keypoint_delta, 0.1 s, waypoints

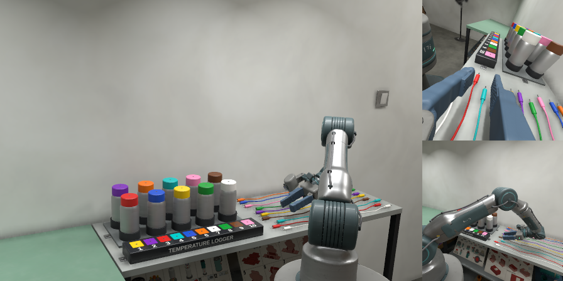R 310 613 1610, -83 37 -43, -48 -5 88, 36. Base. Camera 691, 1 22 98, 100 -3 0

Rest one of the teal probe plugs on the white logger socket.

R500529500500500499500501499
